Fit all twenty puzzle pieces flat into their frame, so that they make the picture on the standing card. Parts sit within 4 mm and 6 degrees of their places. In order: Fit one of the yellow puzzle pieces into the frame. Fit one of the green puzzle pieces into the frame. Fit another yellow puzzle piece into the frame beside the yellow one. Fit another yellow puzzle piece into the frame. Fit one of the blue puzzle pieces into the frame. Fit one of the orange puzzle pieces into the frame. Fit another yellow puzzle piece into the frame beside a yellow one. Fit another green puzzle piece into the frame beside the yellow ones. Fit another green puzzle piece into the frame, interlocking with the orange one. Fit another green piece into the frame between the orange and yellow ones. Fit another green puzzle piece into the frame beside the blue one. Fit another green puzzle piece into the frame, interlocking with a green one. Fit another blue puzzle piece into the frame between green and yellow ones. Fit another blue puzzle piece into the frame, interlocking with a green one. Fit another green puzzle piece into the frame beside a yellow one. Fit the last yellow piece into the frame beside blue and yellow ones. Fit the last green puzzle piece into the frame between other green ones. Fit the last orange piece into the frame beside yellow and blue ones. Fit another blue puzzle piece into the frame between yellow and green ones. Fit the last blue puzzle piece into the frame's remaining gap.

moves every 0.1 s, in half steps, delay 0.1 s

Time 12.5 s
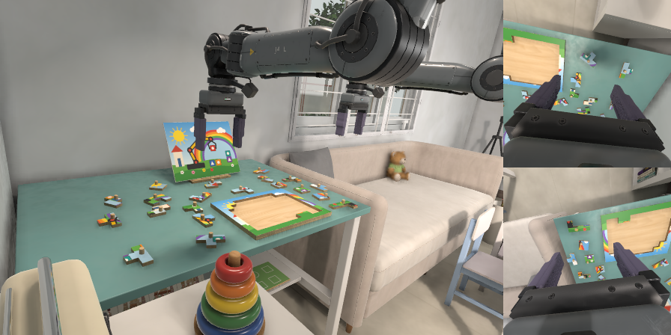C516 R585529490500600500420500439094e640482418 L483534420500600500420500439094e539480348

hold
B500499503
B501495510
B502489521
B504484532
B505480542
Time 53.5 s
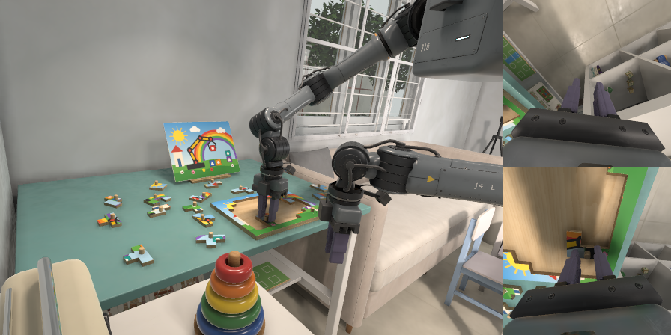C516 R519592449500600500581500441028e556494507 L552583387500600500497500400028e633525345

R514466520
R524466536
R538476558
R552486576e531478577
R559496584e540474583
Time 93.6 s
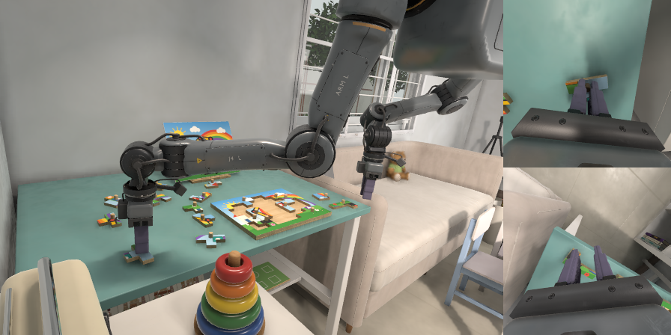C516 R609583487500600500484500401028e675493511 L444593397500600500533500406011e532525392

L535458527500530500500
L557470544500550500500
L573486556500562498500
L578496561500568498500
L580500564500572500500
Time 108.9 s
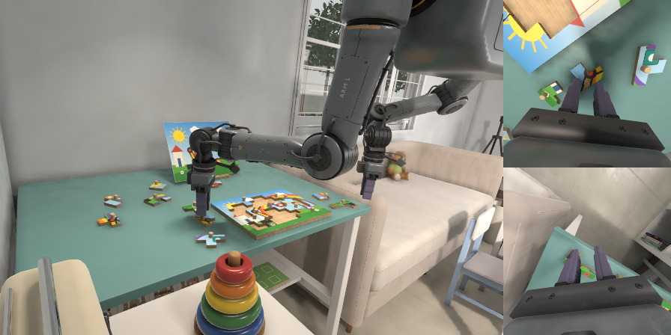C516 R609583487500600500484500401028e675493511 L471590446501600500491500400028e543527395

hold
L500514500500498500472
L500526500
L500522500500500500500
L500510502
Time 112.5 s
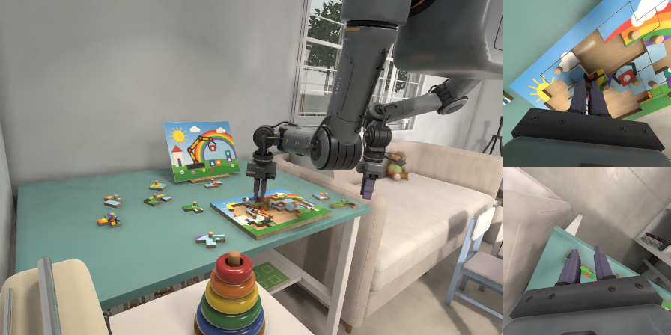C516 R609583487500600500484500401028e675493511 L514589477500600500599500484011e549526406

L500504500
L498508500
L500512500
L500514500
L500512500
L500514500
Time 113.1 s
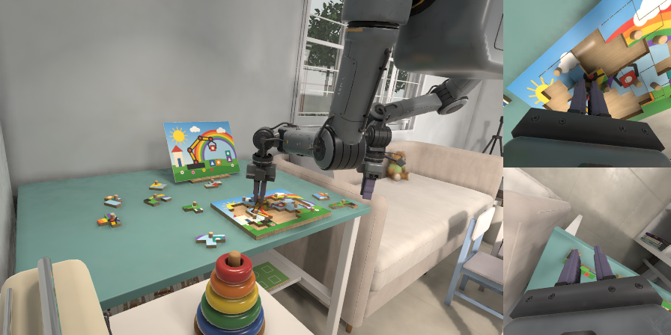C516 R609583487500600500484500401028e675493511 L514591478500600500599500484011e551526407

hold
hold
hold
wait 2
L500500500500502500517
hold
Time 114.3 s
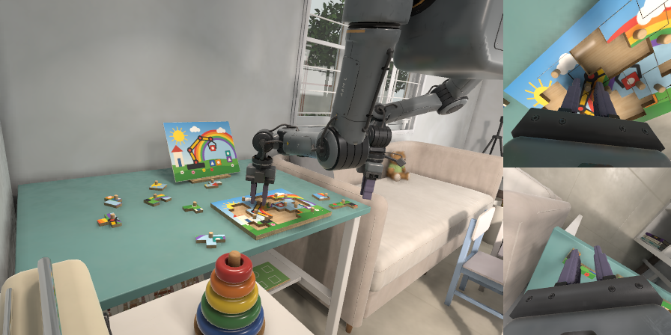C516 R609583487500600500484500401028e675493511 L514593477500600500599500484028e553526407

L500488500
L494478499500498500500
L482468498500496500500
L463466493500492500500e452502485
L439474490500488498500e457500490
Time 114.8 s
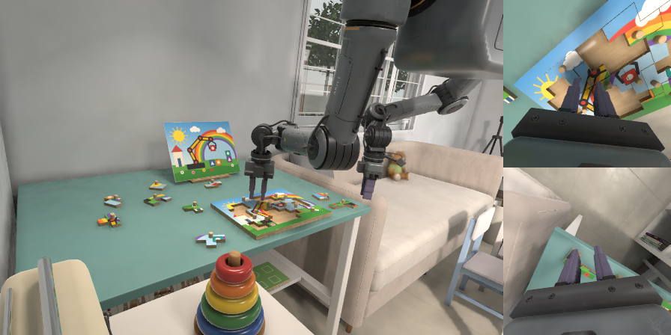C516 R609583487500600500484500401028e675493511 L511587477500600500599500486028e547526406

L421484486500484498500e468496507
L411492485500480500500e477492521
L405498486500478500500e479488530
L401500485500478500500
L401500483500480500500
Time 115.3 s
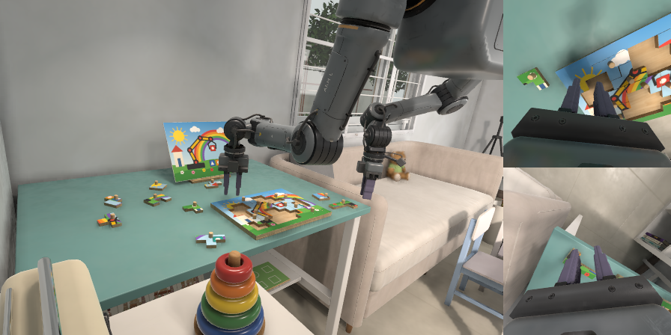C516 R609583487500600500484500401028e675493511 L488585473501600500600499504028e539524408

L401500483500480502500
L409506485500480502500
L423516488500484502500
L445524491500488502500
L468524495500492500500
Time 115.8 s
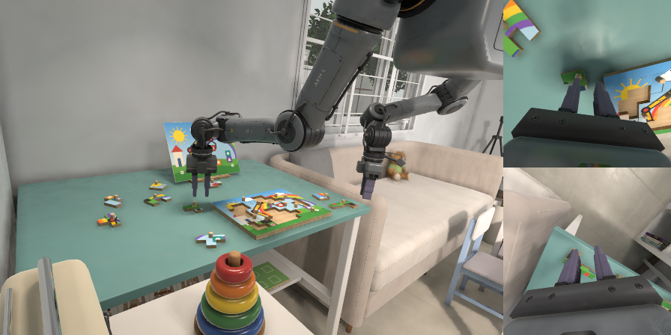C516 R608583487500600500484500401028e675493511 L464587469501600500598499521028e530519420

L486520497
L496512499
hold
hold
hold
L500514500500500500472
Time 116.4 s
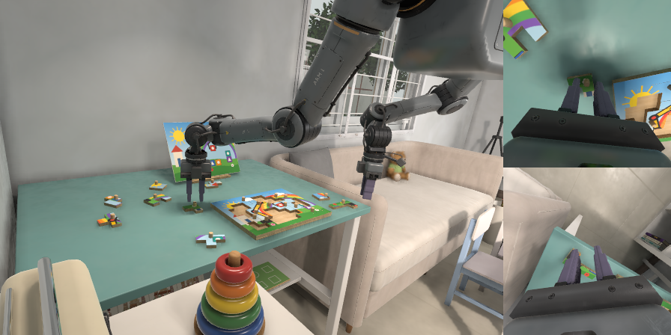C516 R609583487500600500484500401028e675493511 L461590469501600500597499523028e529517423

L500526500
L500522500
L500510500
L500504500
hold
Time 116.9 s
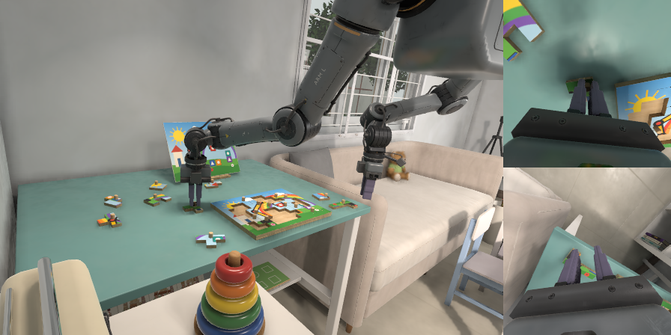C516 R609583487500600500484500401028e675493511 L461594469501600500597499523011e529516425

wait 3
L500494500
L500484498
L502466499500504502500
L505454495500510502500
L517456490500528500500
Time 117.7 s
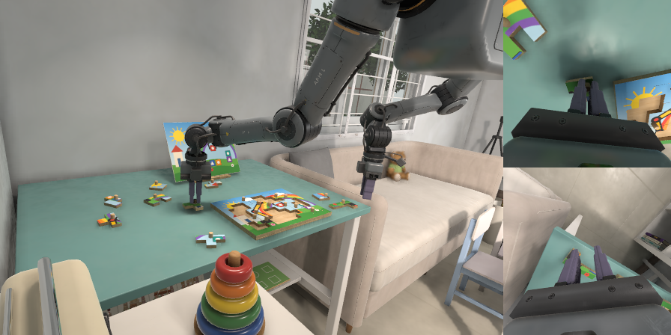C516 R609583487500600500484500401028e675493511 L461591469500600500598500522011e529517423

L529468480499548498500
L538484476499562498500
L539496474500568498500
L539500474500568498500
L541500475500568500500
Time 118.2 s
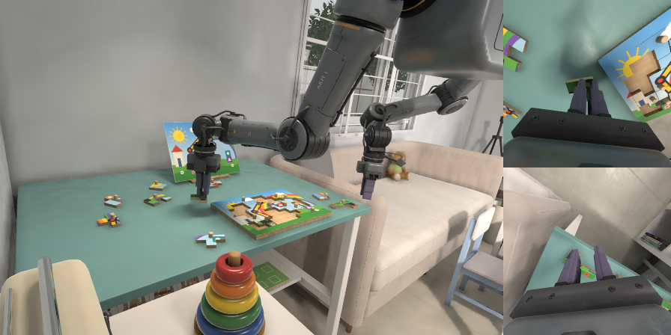C516 R609583487500600500484500401028e675493511 L469583464500600500597500477011e532523408

L541500475500570500500
L541500473500570500500
L541500475500568500500
L541502475500568500500
L541502475500570498500
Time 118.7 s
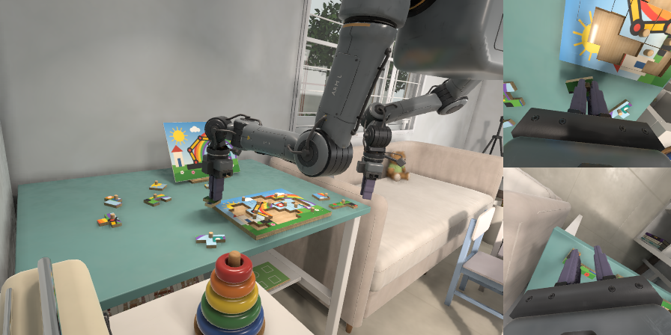C516 R609583487500600500484500401028e675493511 L480583457500600500562500422011e541527394

L541500475500570498500
L539500474500568500500
L539500474500568500500
L541500473500570500500
L541500475500570500500
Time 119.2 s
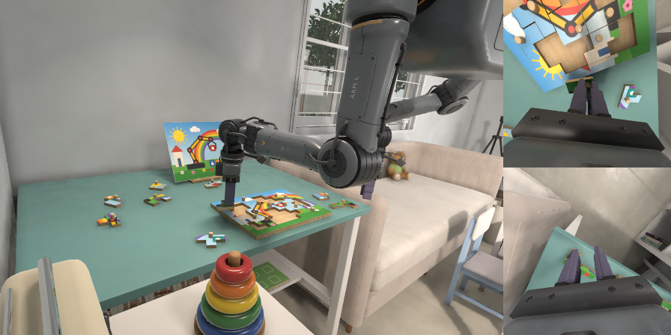C516 R609583487500600500484500401028e675493511 L491583450500600500500500400011e551528384

L541502475500568500500
L541502475500568500500
L541500475500568500500
L541500475500568500500
L539500474500568500500
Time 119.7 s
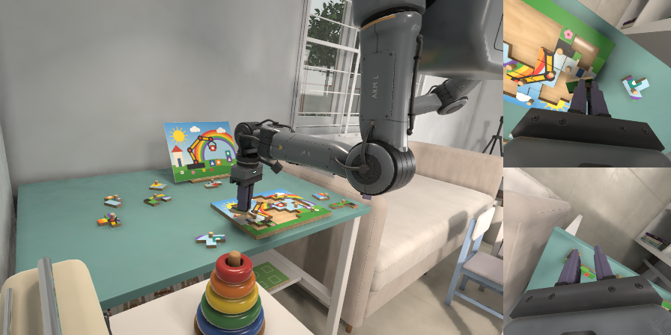C516 R609583487500600500484500401028e675493511 L502583442500600500438500421011e562526374

L539504474498566500500
L534512479498558500500
L526522484500546500500
L516526492500526498500
L507524496500510498500
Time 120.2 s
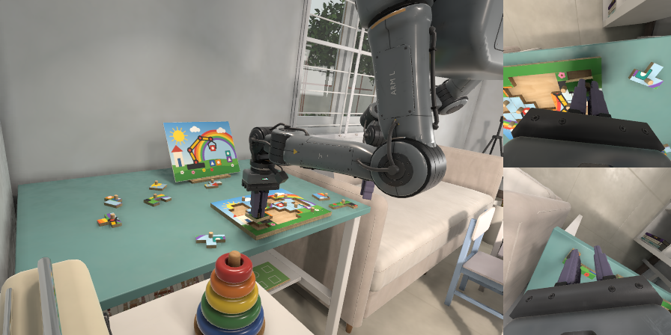C516 R609583487500600500484500401028e675493511 L512586436499600500405499467011e569524367

L500514500
L500508500
hold
hold
hold
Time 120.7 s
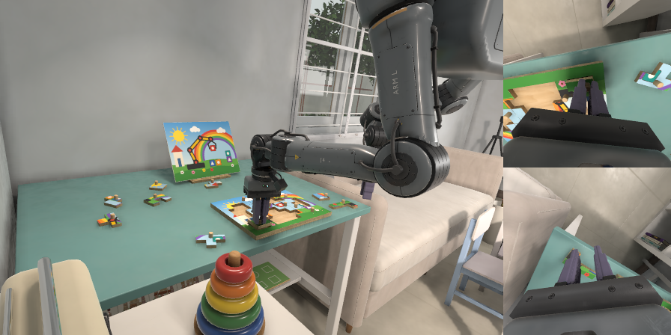C516 R609583487500600500484500401028e675493511 L513590436500600500404500472011e570523367

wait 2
L498504500
L498508501
L500510502
L500512500
L500512498
L500510500
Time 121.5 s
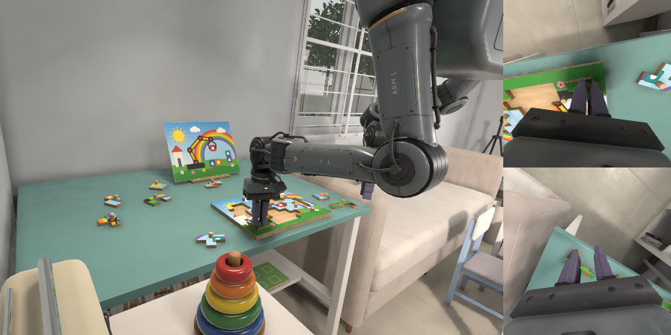C516 R609583487500600500484500401028e675493511 L513592436500600500404500472011e569524367

hold
hold
hold
L500500500500500500517
hold
hold
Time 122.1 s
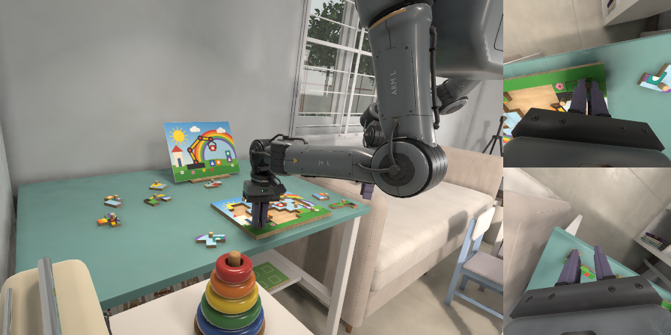C516 R609583487500600500484500401028e675493511 L513593436500600500404500472011e569524367

hold
hold
hold
L500496500
L500488500
L493478496
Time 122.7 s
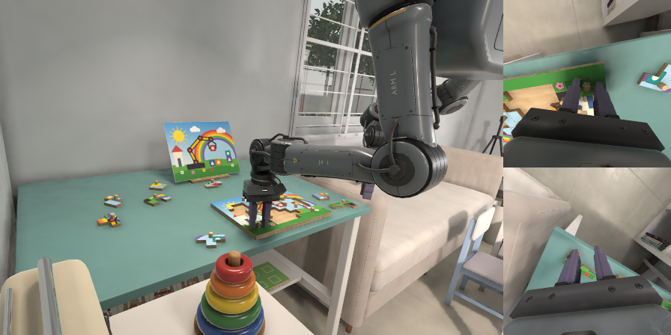C516 R609583487500600500484500401028e675493511 L513592436500600500404500472028e569524367

L479466491500498500500
L461466481500494500500
L437474469500492502500
L421486461500490500500
L412494457500488500500
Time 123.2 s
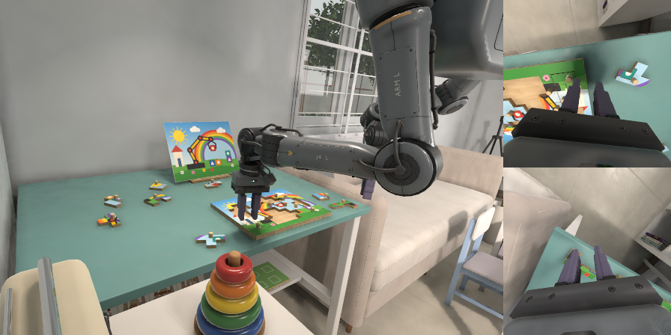C516 R609583487500600500484500401028e675493511 L502585431500600500406500467028e571524371

L413504459500488500500
L420514463498488501500
L439522471498490501500
L461526481
L481520492
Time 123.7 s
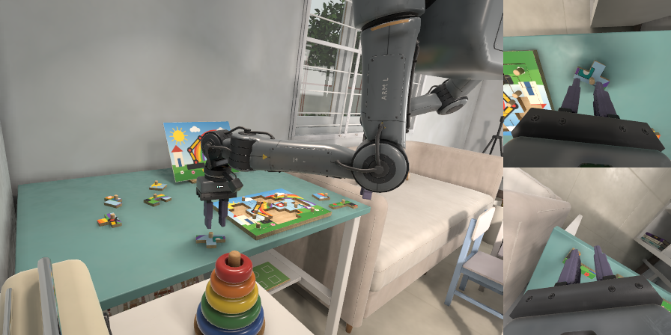C516 R608583487500600500484500401028e675493511 L482588421500600500409500458028e564527383

L495512497
hold
L500502500
hold
hold
hold
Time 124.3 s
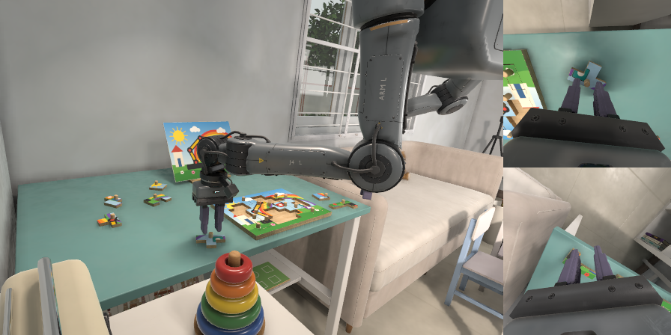C516 R609583487500600500484500401028e675493511 L480591420500600500409500458028e562527383

L500514500500498500472
L500526500
L500522498
L500510500
hold
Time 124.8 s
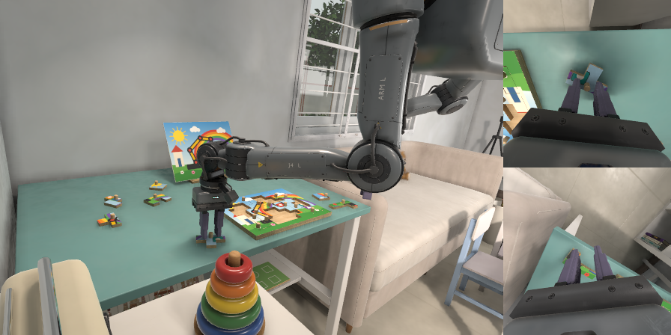C516 R609583487500600500484500401028e675493511 L480595420500600500410500457024e562527382

hold
hold
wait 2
L500492500
L500480500
L503466503500502500500
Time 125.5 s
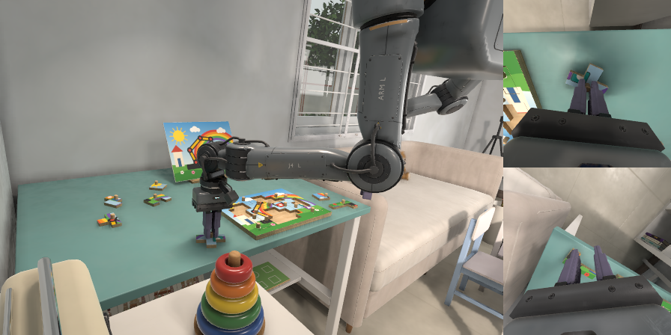C516 R609583487500600500484500401028e675493511 L480594420500600500410500457011e562527382

L510454511500506500500
L532458530500514500500
L554468552500522500500
L567484565500530498500
L572494570500532498500
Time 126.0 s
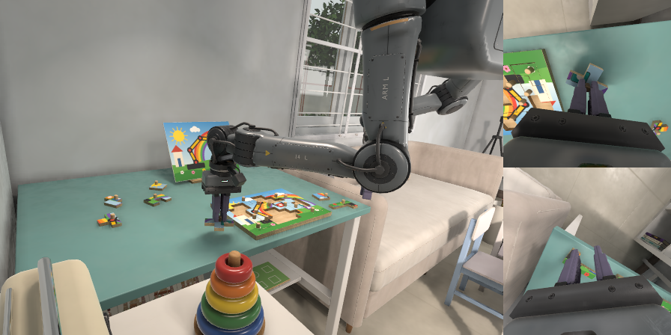C516 R609583487500600500484500401028e675493511 L487584427499600500406499466011e565527381

L575498575500534500500
L577500575500534500500
L577500575502534499500
L576500577502534499500
L576500577500534498500
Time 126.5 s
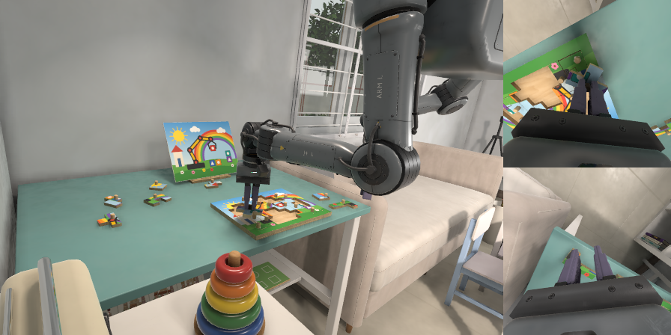C516 R609583487500600500484500401028e675493511 L508583447499600500400499498011e563526375

L577500575500534498500
L577500575500534500500
L579500576500534500500
L577500575500534498500
L576500577502534499500
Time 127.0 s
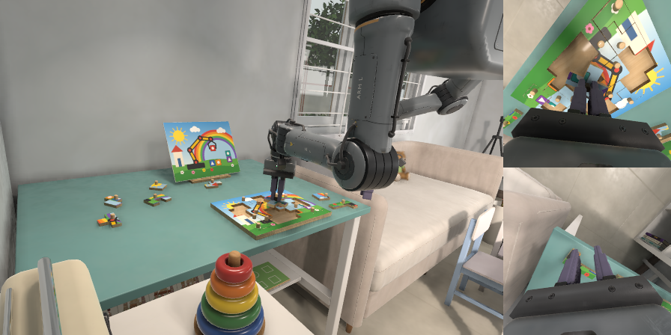C516 R609583487500600500484500401028e675493511 L529583468499600499405499530011e555528382

L577500575502534499500
L574502571500532500500
L564512562500528500500
L548520548500522500500
L527526527500512498500
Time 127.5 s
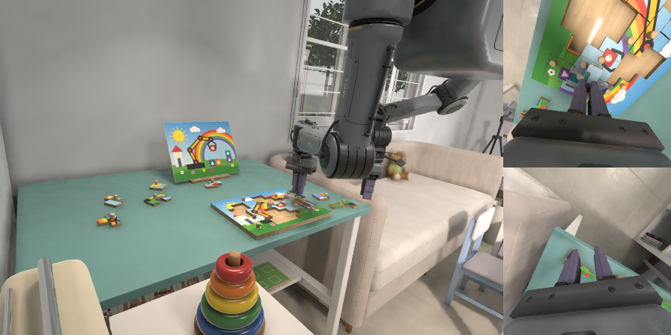C516 R609583487500600500484500401028e675493511 L549585487499600500418499557011e552527398

L510524509
L502516500
L500508500
hold
hold
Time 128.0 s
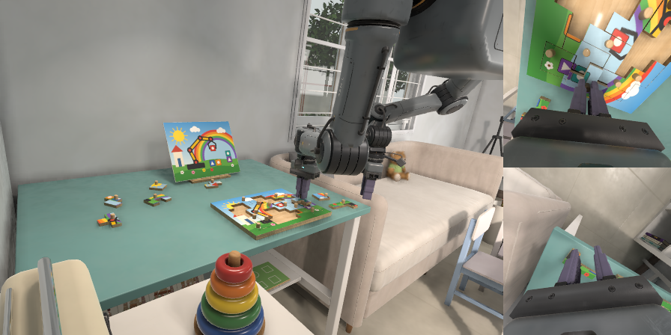C516 R609583487500600500484500401028e675493511 L553590491500600500421500562011e551527401

hold
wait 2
L500504500
L498508500
L498510500
L500512500
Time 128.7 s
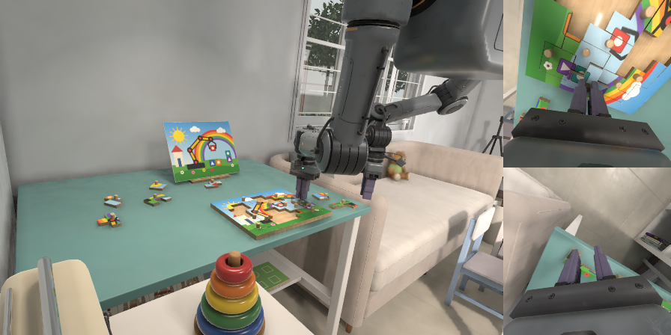C516 R609583487500600500484500401028e675493511 L553591491500600500421500562011e551527402

L500512500
L500508500
L500504500
hold
hold
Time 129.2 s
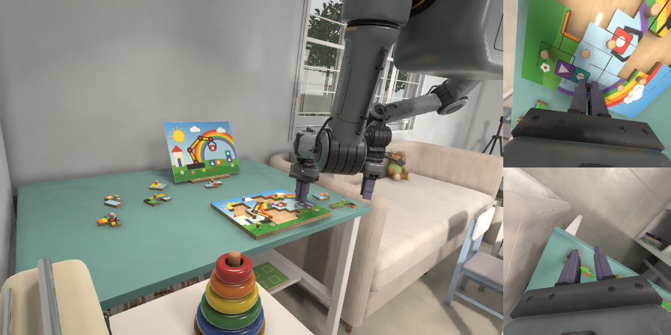C516 R609583487500600500484500401028e675493511 L553593491500600500421500562011e550527402

L500500500500500500517
hold
hold
hold
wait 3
L500494500
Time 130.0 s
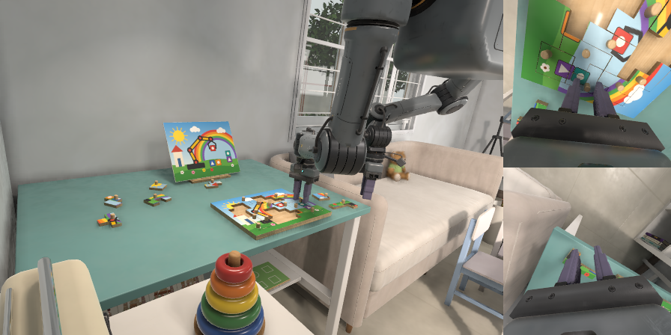C516 R609583487500600500484500401028e675493511 L553593491500600500421500562028e550527402

L500486500
L500474500
L500466500
L500470500
L500478500
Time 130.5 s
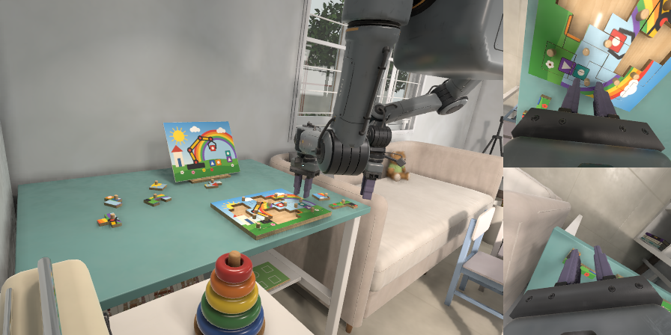C516 R609583487500600500484500401028e675493511 L552587491500600500421500562028e552527401

L500486500
hold
L500498500
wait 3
B499501498
B497504490
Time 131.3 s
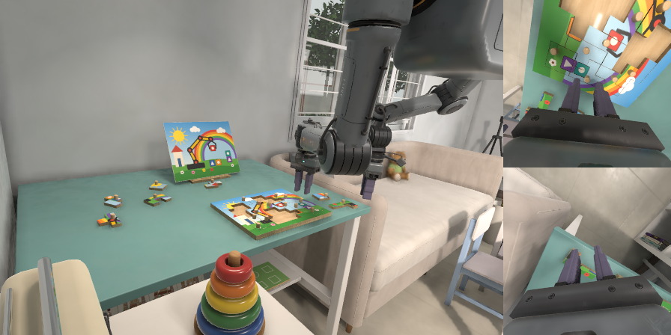C516 R609583487500600500484500401028e675493511 L553584491500600500421500562028e553527401

B494510478
B491515466
B489520456
B487524447
B485527439
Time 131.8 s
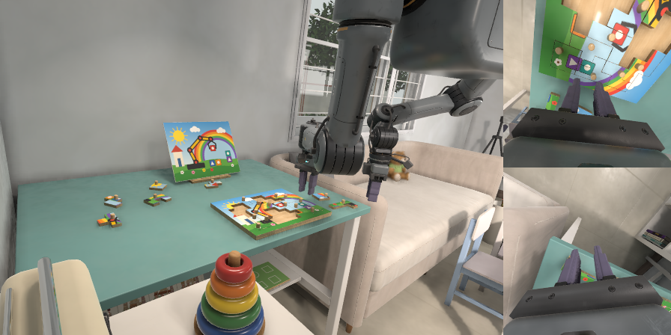C516 R613583481500600500474500403028e681493498 L557584490500600500428500569028e549527401

B483530433
B482533428
B481535424
B481535423
B481535424
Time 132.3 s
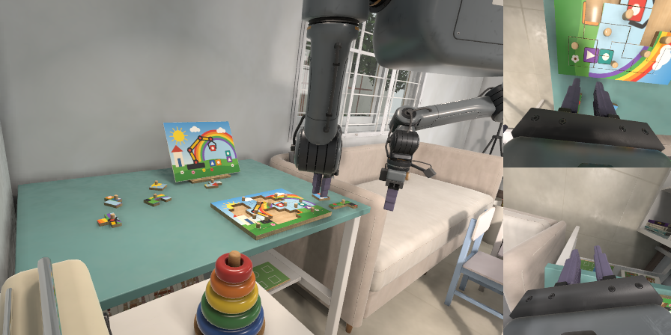C516 R620583462500600500450500413028e691493462 L569585486500600500448500585028e537527402

B482534425
B483532429
B484529435
B486526442
B488522450
